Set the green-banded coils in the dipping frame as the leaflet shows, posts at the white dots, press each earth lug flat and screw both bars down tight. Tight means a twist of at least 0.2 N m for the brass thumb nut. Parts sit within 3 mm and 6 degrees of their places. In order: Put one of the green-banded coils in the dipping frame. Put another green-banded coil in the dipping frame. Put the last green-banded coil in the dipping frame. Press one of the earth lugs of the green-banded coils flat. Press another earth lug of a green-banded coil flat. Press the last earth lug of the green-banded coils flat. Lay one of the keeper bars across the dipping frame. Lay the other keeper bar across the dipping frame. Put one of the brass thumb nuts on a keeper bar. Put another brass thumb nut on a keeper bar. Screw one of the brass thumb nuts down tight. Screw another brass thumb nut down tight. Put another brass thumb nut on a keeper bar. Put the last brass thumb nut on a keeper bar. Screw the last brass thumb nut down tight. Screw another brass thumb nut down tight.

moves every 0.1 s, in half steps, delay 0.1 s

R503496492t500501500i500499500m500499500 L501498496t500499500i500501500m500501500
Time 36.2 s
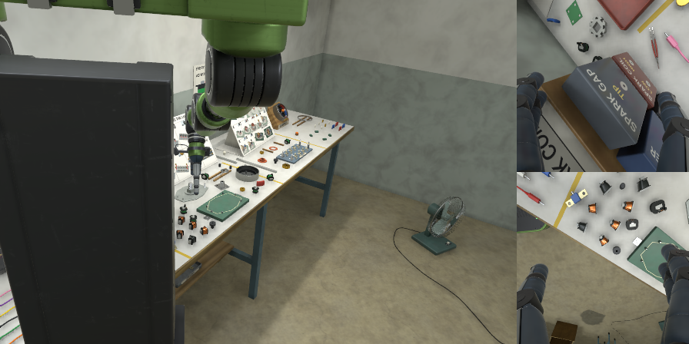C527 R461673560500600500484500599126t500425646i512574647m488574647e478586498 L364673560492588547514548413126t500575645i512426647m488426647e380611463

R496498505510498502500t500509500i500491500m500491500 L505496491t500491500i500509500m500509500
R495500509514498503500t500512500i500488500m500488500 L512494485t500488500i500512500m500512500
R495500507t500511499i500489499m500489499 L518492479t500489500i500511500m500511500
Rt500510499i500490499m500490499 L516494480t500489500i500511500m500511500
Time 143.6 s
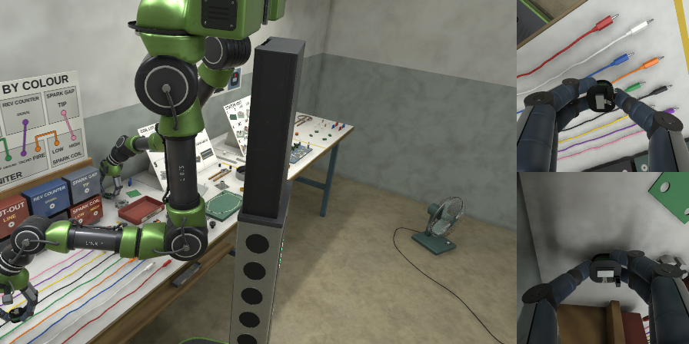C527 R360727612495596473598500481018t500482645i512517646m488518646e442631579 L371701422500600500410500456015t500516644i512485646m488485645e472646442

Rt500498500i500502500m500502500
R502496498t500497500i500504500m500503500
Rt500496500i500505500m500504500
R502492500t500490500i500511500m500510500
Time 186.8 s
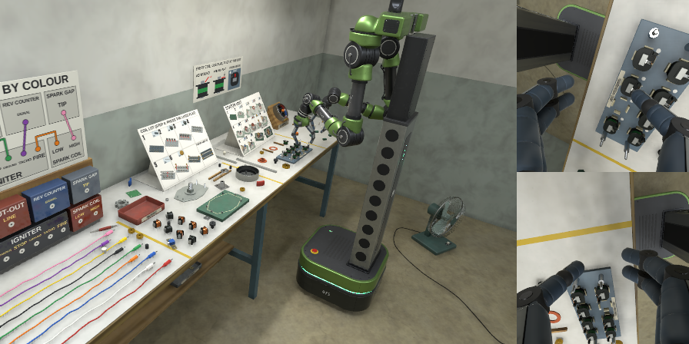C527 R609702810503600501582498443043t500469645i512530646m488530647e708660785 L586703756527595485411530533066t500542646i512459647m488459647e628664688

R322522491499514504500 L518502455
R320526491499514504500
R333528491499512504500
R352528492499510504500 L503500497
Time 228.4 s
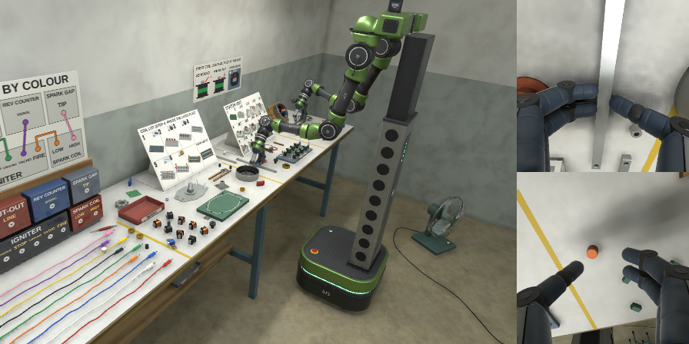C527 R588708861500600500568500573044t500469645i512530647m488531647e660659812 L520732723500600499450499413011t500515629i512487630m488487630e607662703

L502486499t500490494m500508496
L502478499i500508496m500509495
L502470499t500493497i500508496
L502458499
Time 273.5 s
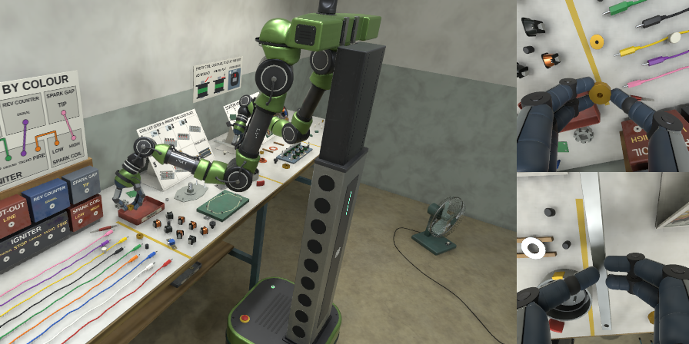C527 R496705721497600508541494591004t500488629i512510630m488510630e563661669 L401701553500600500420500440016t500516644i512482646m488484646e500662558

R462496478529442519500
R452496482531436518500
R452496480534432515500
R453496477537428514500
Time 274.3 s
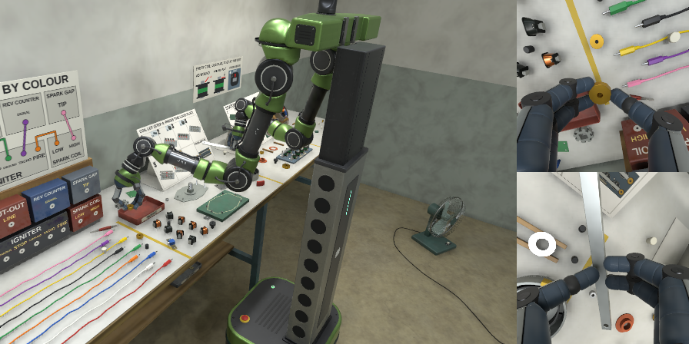C527 R482704714467590529476463590004t500488629i512509629m488509630e564662662 L401701554500600500420500441016t500516644i512482646m488484646e500662558

R475496469539422496500
R479496467538422492500
R483498466536422488500
R486498465535422485500
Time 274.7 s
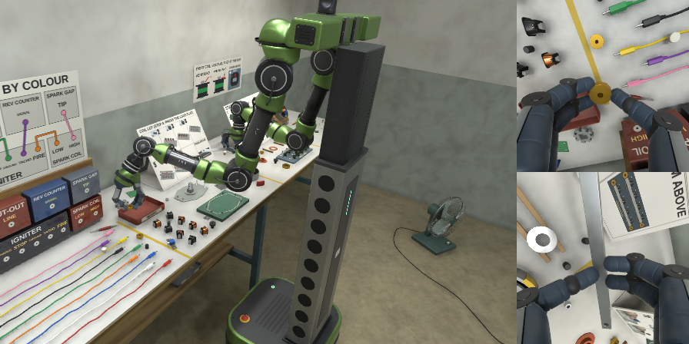C527 R478704710456584531443447563004t500488629i512509629m488509631e565662659 L401701554500600500420500441017t500516644i512482646m488484646e500662558

R491496460534422483500
R495496459533422479500
R500496455531422475500
R502496454530422473500
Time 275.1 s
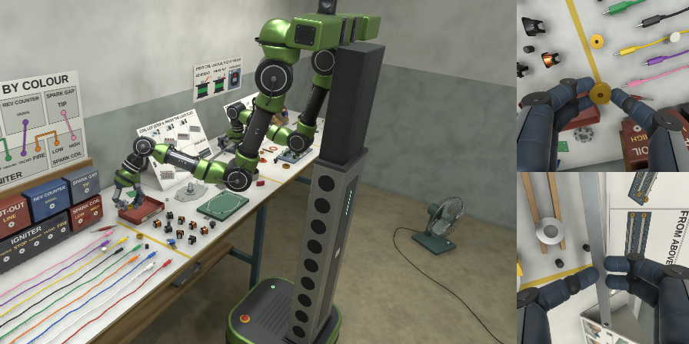C527 R476704705452583527421445528004t500488629i512509629m488509631e566663657 L401701554500600500420500441017t500516644i512482646m488484646e500661558

R507496450529422470500
R510494449526422468500
R515494445526424467500
R518494442523424465500
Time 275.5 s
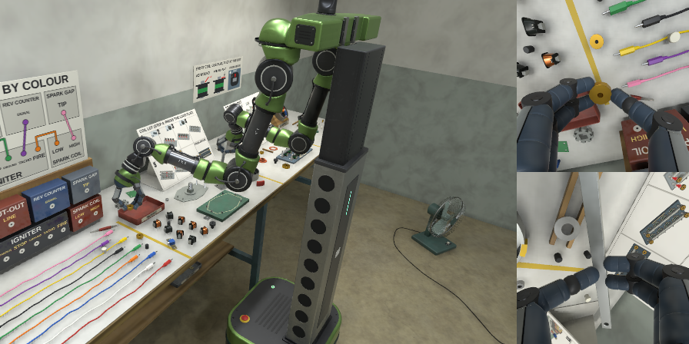C527 R476703697455587521411457484004t500488629i512509629m488509631e566663655 L401701553500600500420500441017t500516644i512482646m488484646e500661558

R521496438520426462500
R525496437518430463500
R530494437515434462500
R532496438514436463500t500512492i500493496
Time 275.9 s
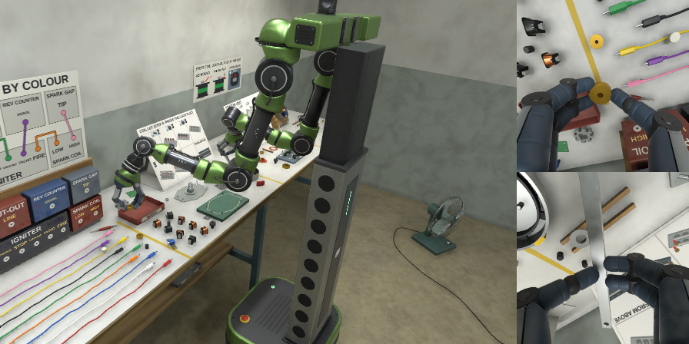C527 R479703688465592515419478445004t500488629i512509629m488509631e568663652 L401701553500600500420500441017t500516644i512482646m488484646e500661558

R535496440510438464500
R535496440509440467500
R526496445511436472500
R513496450512430480500
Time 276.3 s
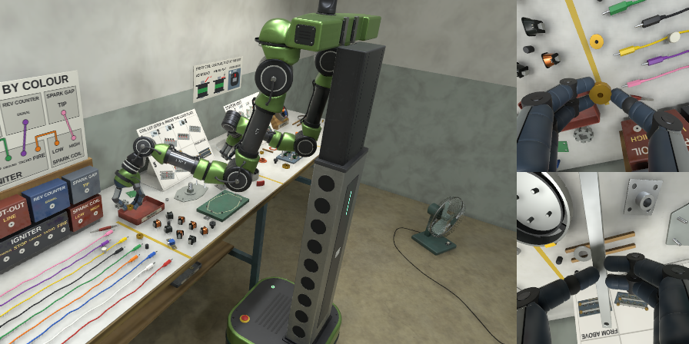C527 R484702678479597512440496420004t500488629i512509630m488509631e570664650 L401701553500600500420500441017t500516644i512482646m488484646e500661558

R502496454515424488500
R496496456514420492500
R492496456515418494500 Lt500491498i500510496m500509496
R490496457517418494500
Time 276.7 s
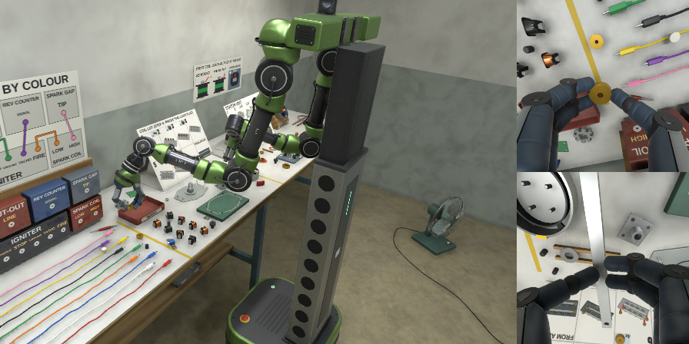C527 R485702670483598512475507403004t500488629i512510630m488509631e575664649 L401701553500600500420500441017t500516644i512482646m488484646e500661558

R490496457518418495500
R491496459518418495500
R491496459518418495500 Lt500490496i500508497m500507498
R491496459518418495500
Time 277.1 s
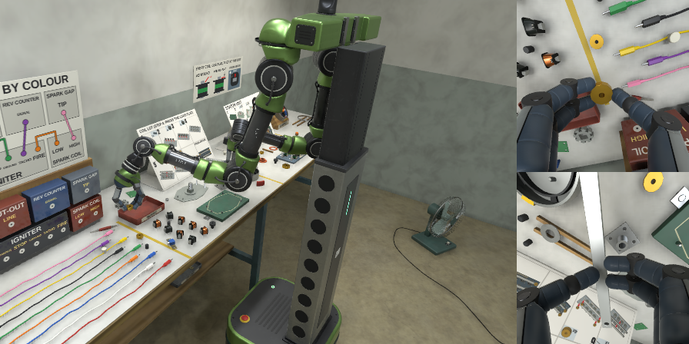C527 R483702663481597513525517405004t500488629i512510630m488509631e584664650 L401701553500600500420500441017t500518646i512483645m488485645e500661558

R491498459519418495500
R491496459519420495500m500491495
R491498460518424495500
R491496465516432496500
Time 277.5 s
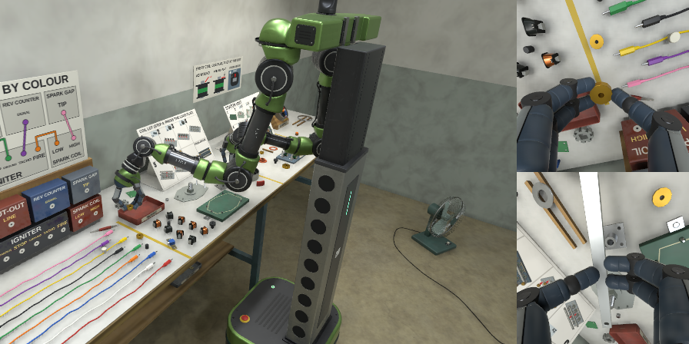C527 R481701656479597514563524426004t500488629i512510630m488509631e589664651 L401701553500600500420500441017t500517645i512483645m488484646e500661558

R494496472512448498500
R495496481508464499500
R498498490504480500500
R500498496503490501500
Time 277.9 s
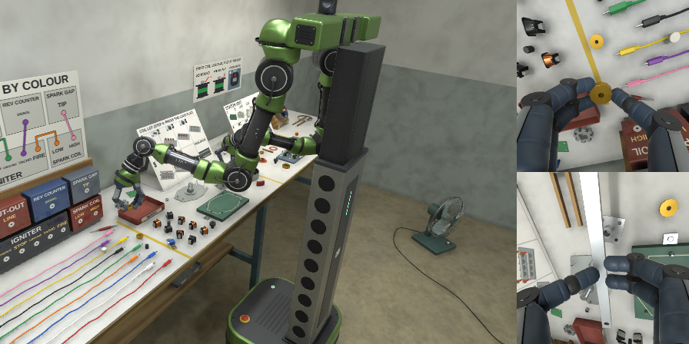C527 R480701652477596514580527447004t500488629i512510630m488509631e591664652 L401701553500600500420500441017t500517645i512483645m488484646e500661558

hold
hold
hold
B500499500
B500494500
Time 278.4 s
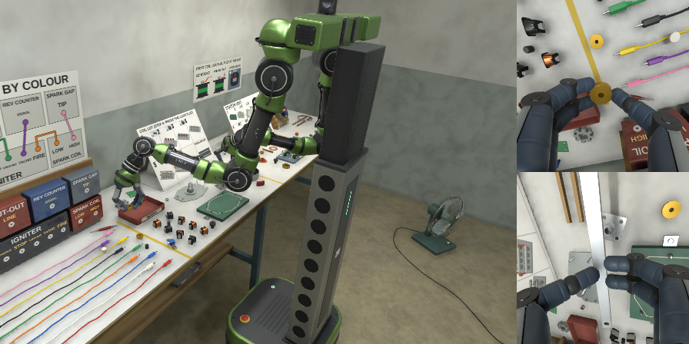C527 R480701652476596514583528451004t500488629i512510630m488509631e592664652 L401701553500600500420500441017t500517645i512483645m488484646e500661558

B499486500
R505500502 B498478500
B498470500
B498463500
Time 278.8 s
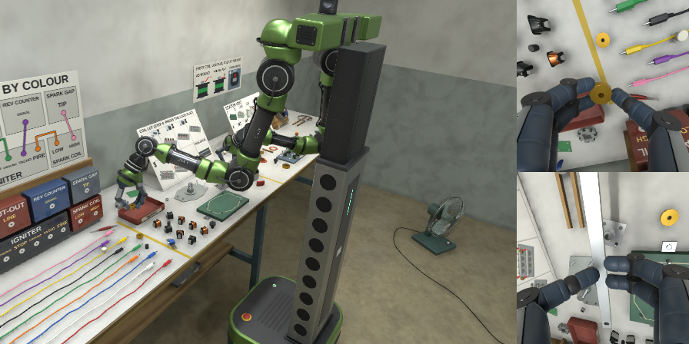C527 R482701655476596515583528451004t500488629i512510630m488509631e595663656 L403701557500600500420500440017t500517645i512483645m488484646e503661562

B497456500
B496450500
Ri500494497m500491494 B496445500
B496440500
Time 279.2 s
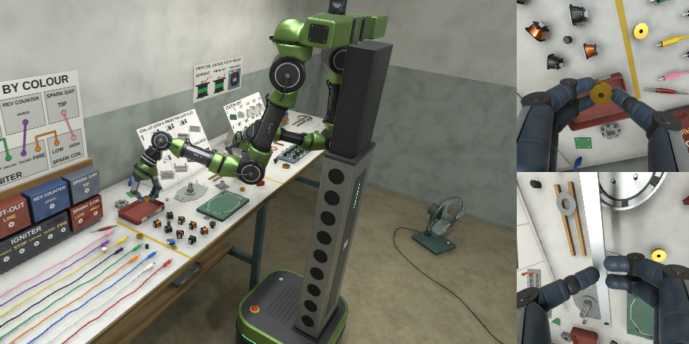C527 R493701670476596514583528451004t500488629i512510630m488509631e606663670 L414701572500600500420500441017t500517645i512483645m488484646e513662576

B495435500
B495431500
B495429500
B495427500
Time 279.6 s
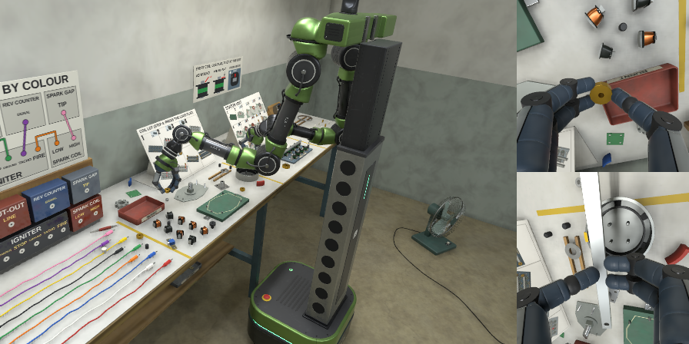C527 R509701691476596514583528451004t500488629i512510630m488510631e621663691 L430701593500600500420500440017t500517645i512483645m488484646e529661597

B494425500
B494425500
B495425500
B495426500
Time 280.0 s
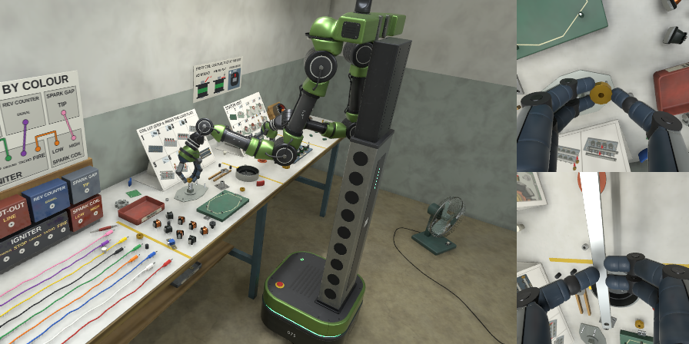C527 R527701716476596514583528451004t500488629i512510630m488510631e639663716 L448701618500600500420500441017t500517645i512483645m488484646e547661622

B495428500
B495431499
B495434499
B496438500
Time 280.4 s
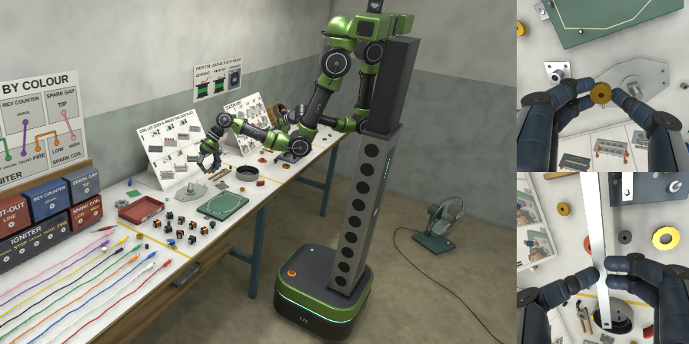C527 R547701744476596514582528451004t500488629i512510630m488510631e661663746 L468701646500600500420500441017t500517645i512483645m488484646e569661652

B496444500
B496450500
B497455500
B498461500
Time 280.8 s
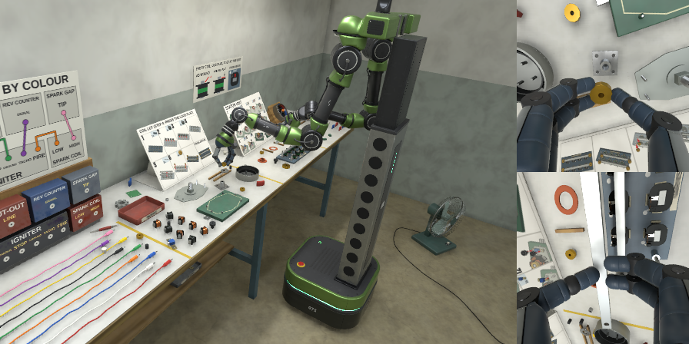C527 R561701762476596514582528451004t500488629i512510630m488510631e674663763 L482701664500600500420500441017t500517645i512483645m488484646e582661669

B498469500
B498477500
B499484500
B499491500
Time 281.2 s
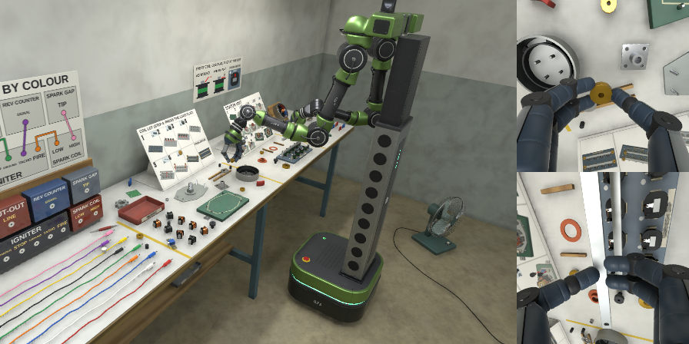C527 R567701772476596514582528451004t500488629i512510630m488510631e679663771 L488700673500600500420500441017t500517645i512483645m488484646e587661677

hold
hold
hold
hold
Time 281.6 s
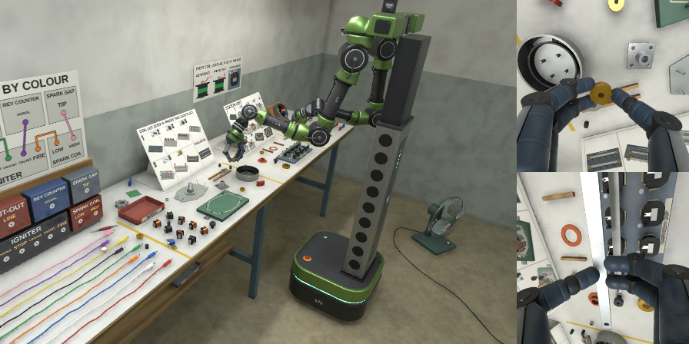C527 R569701773476596514582528451004t500488629i512510630m488510631e681663773 L490701675500600500420500441017t500517645i512483645m488484646e588661679

hold
R504500500
R511504496499500496500
R520510486497500493500
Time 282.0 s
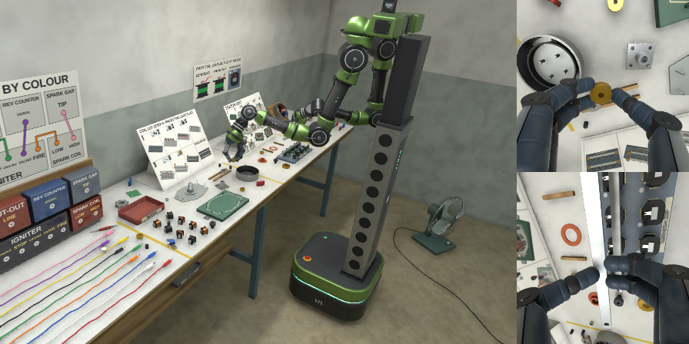C527 R569701773476596514582528451004t500488629i512510630m488510631e681663773 L489701675500600500420500441017t500517645i512483645m488484646e588661679

R536520476492500486500
R549530466491498482500
R556538461490498478500
R556540461490498478500
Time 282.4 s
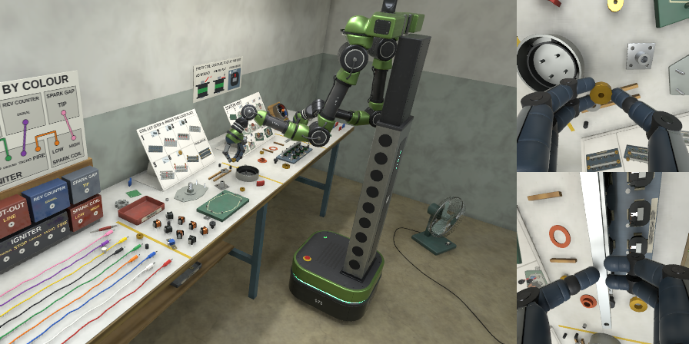C527 R573704770481598512584522450004t500488629i512510630m488510631e682663773 L489701675500600500420500441017t500517645i512483645m488484646e588661679

R546534469491500482500
R533524479493500488500
R519514488 Lt500489496i500508498
hold
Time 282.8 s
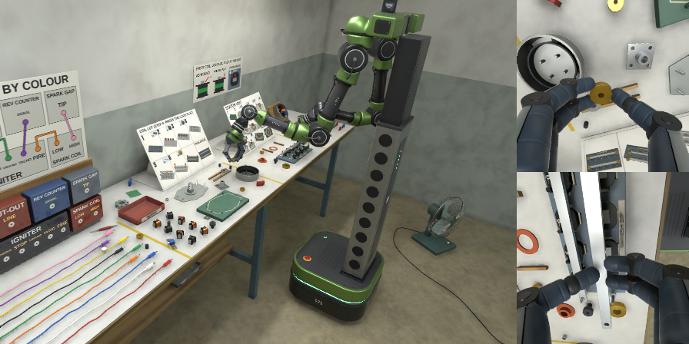C527 R580710765491599507586511450004t500488629i512510630m488510631e684663774 L490701675500600500420500441017t500517645i512483645m488484646e588661679

hold
hold
hold
Lt500491496m500507497
hold
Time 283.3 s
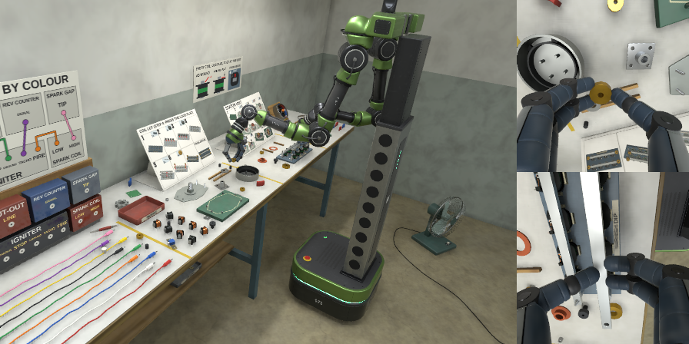C527 R581711764493600506586509450004t500488629i512510630m488510631e684663774 L489701675500600500420500441017t500517645i512482646m488484646e588661679

R503498501
hold
hold
R503500501
R503504501499500498500
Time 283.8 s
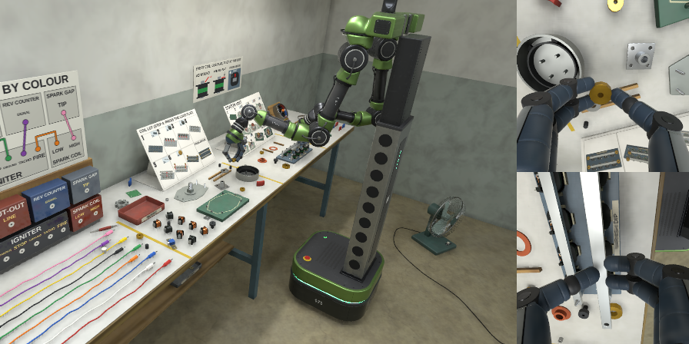C527 R581710764493600506586509450004t500488629i512510630m488510631e684663774 L489701675500600500420500441017t500517644i512482646m488484646e588661679

R502510499500500496500
R502516499500500494500
R501520497500500494500
R501522497500500494500
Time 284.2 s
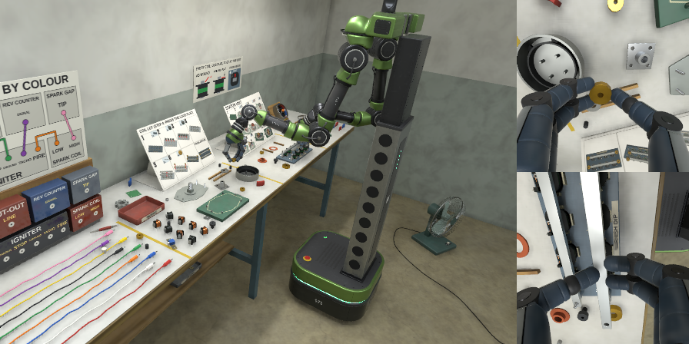C527 R581712764494600506586508450004t500488629i512510630m488510631e683663774 L489701675500600500420500441017t500517644i512482646m488484646e588661679

R501520497
R502518499
R502516499
R502512499
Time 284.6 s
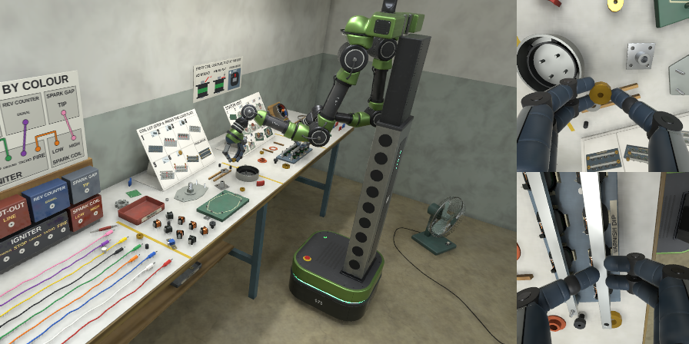C527 R581715764497600506586505450004t500488629i512510630m488510631e682663774 L489701675500600500420500441017t500517644i512482646m488484646e588661679

R502508499
R502506499
hold
hold
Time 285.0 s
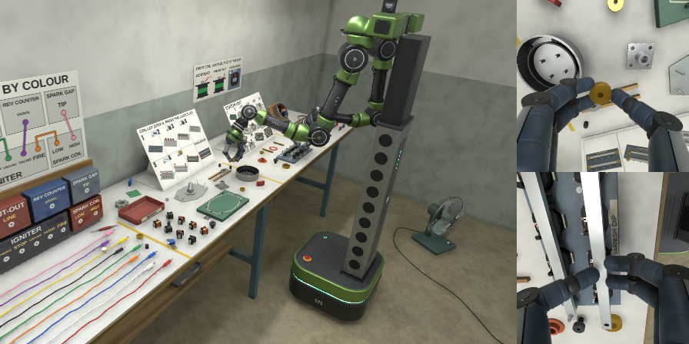C527 R581717764497600506586505450004t500488629i512510630m488510631e682663774 L489701675500600500420500441017t500517644i512482646m488484646e588661679

hold
hold
R503502501
R503506501
R503512501 Lt500490497i500510496m500508497
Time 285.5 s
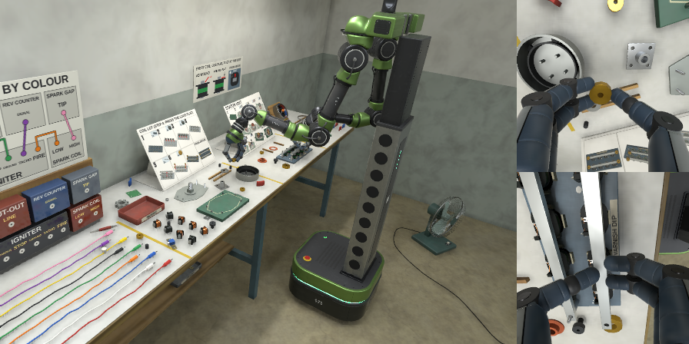C527 R581718764497600506586505450004t500488629i512510630m488510631e682663774 L489701675500600500420500441017t500517644i512482646m488484646e588661679

R503514501
R503514501
R503510501
Ri500494497m500490493
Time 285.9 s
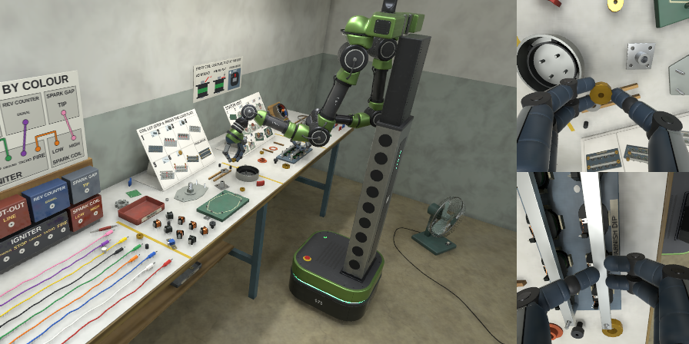C527 R581720764497600506586505450004t500488629i512510630m488510631e682663774 L489701675500600500420500441016t500517645i512483645m488484645e588661679

hold
hold
Rt500509494i500496498m500492495
Rt500503498i500498499m500497498
Rt500499500i500501500m500501500
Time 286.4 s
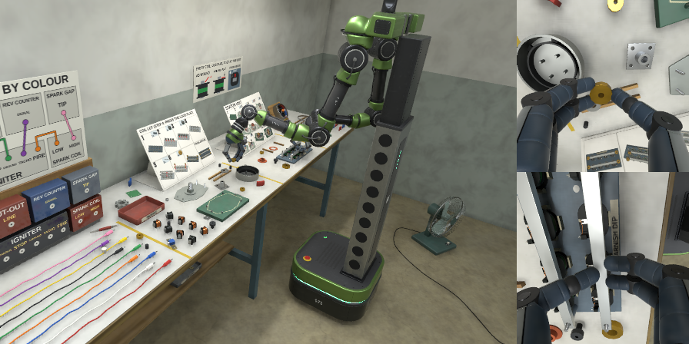C527 R581720764497600506586505450004t500488629i512510630m488510631e682663774 L489701675500600500420500441016t500517645i512483645m488484645e588661679

Rt500498500i500502500m500502500
Rt500496500i500504500m500504500
R503496501t500492500i500508500m500509500
R503494501t500494500i500508500
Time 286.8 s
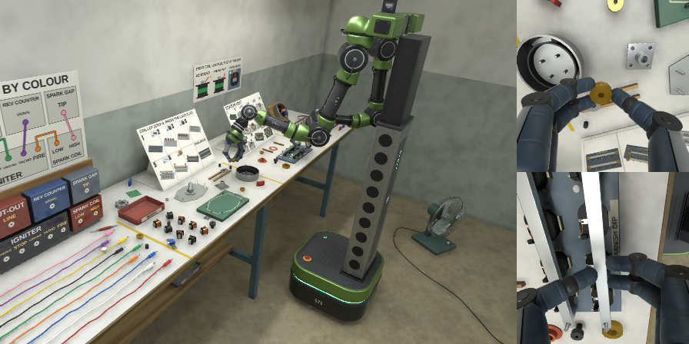C527 R581720764497600506586505450010t500485629i512512630m488512631e682663774 L489701675500600500420500441016t500517645i512483645m488484645e588661679

R503488501
R502474499t500499501
R502458499
R502440499
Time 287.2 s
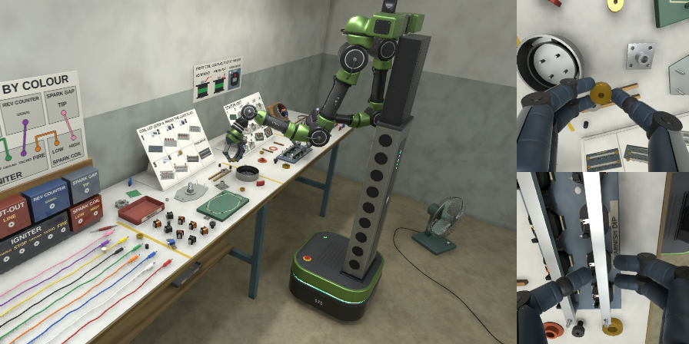C527 R581718764497600506586505450022t500480629i512519630m488519631e682663774 L489701675500600500420500441016t500517645i512483645m488484645e588661679

R502430499
R502436499
R503448501
R503468501
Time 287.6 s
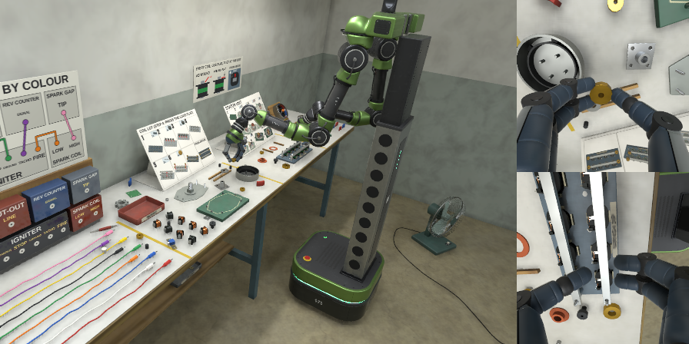C527 R581708764497600506586506450022t500480630i512519630m488519631e682663774 L489701675500600500420500441016t500517645i512483645m488484645e588661679

hold
hold
hold
hold
Rt500499500i500500501
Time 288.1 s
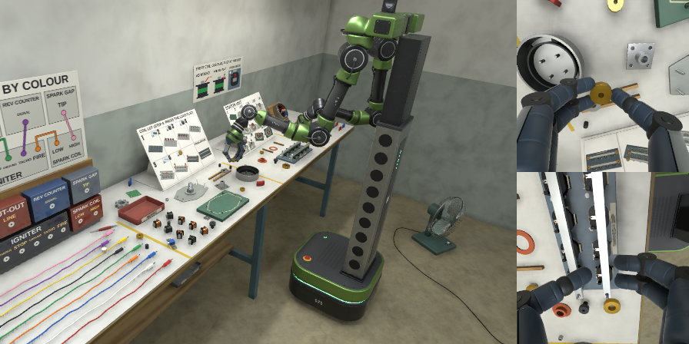C527 R581705764497600506586505450022t500480630i512519630m488519631e681663773 L489701675500600500420500441016t500517645i512483645m488484645e588661679

Rt500493506i500506506m500506506
Rt500476515i500523515m500523515
Rt500458516i500542516m500542516
Rt500458509i500546508m500546508
Ri500531501
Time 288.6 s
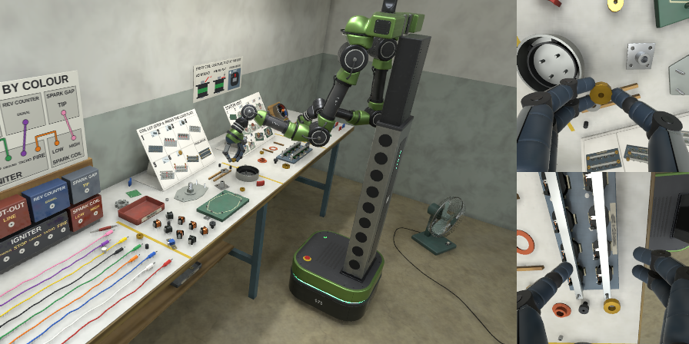C527 R581705764497600506586505450101t500440647i512559648m488559649e681663773 L489701675500600500420500441016t500517645i512483645m488484645e588661679

Rt500485498i500515498m500515498
Lt500489496i500509497m500507498
hold
R500498500t500504500i500495500m500496500
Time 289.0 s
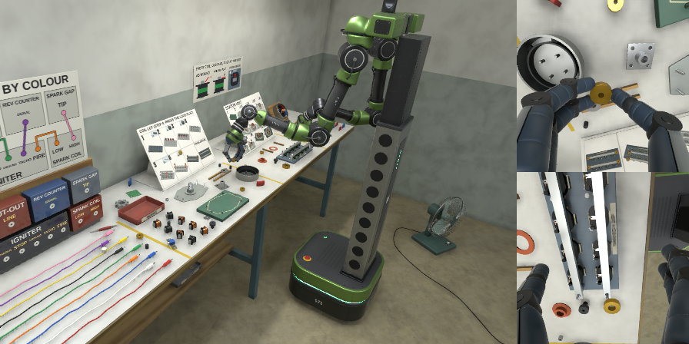C527 R581705764497600506586505450126t500426645i512574646m488573647e681663773 L489701675500600500420500441016t500517645i512483645m488484645e588661679

R485498499t500512500i500488500m500488500
R465498498499498498500t500512500i500488500m500488500
R431496499497496499500t500511500i500489500m500489500
R398494496497494497500t500511500i500489500m500489500
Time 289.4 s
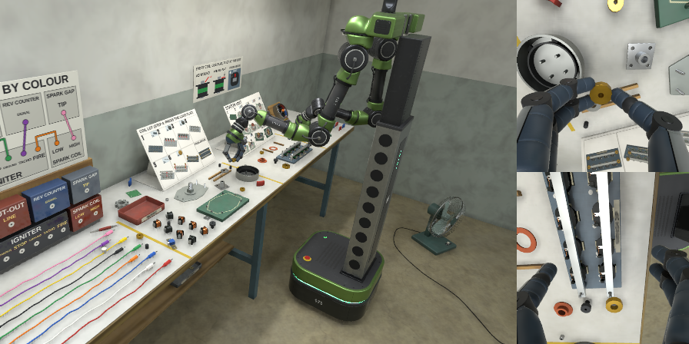C527 R578705764498600506587505450107t500437646i512562647m488561647e679664773 L490701675500600500420500441016t500517645i512483645m488484646e588661679

R366496496495492498500t500511500i500489500m500489500
R343498494495492498500t500511500i500489500m500489500
R331506496496490500500t500511500i500489500m500489500
R329514495496490500500t500511500i500488500m500489500
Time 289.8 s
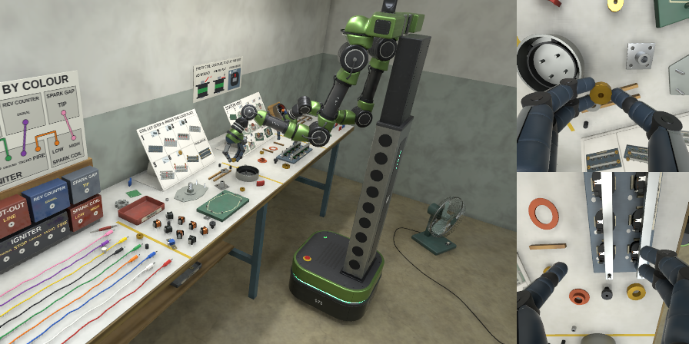C527 R558705763499600503589502454080t500451646i512548647m488548647e661664769 L489701675500600500420500441016t500517645i512483645m488484646e588661679

R340522497496492500500t500511500i500488500m500488500
R357524497496492500500t500512500i500488500m500488500
R390520497t500512500i500488500m500488500
R422514498t500502500i500498500m500498500
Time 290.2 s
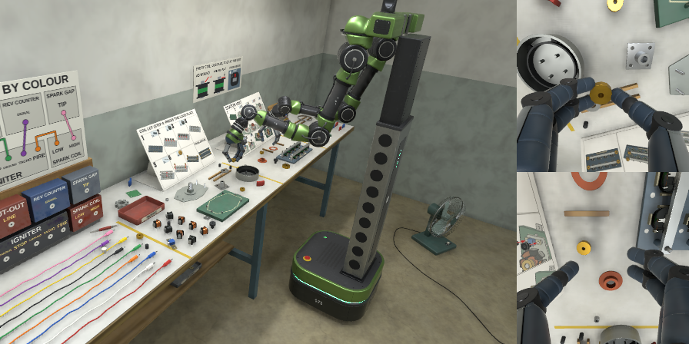C527 R531709762501600501591499458048t500467646i512532647m488533647e632656765 L489701675500600500420500441016t500517645i512483645m488484646e589662679

R457508499499498503500t500509498i500493499m500493499
Rt500502500i500498500m500498500
R496500500t500509498i500493499m500493499
Rt500501500i500497500m500497500
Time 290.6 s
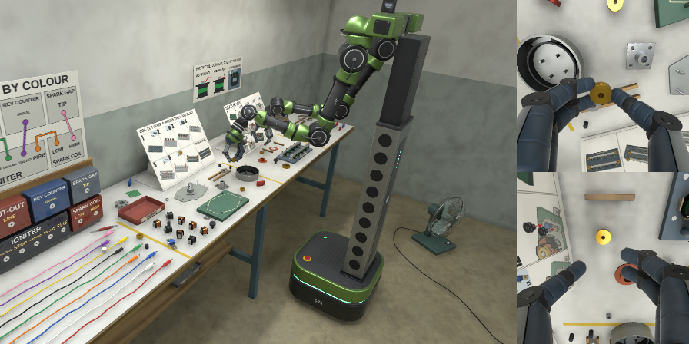C527 R525710762500600500591500459039t500472645i512528647m488528647e627654765 L489701675500600500420500441016t500517645i512483645m488484646e589662679

Rt500506499i500495499m500495499
Rt500499501i500500501m500500501
R503500501t500498501
R504508505
R508520510
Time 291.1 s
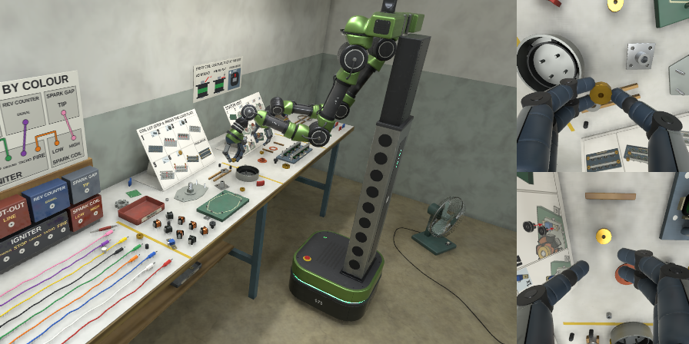C527 R525711762500600500591500459035t500474645i512526647m488526647e627654765 L489701675500600500420500441016t500517645i512483645m488484646e589662679

R512536515i500500499m500500499
R514550520
R513558518
R510558515
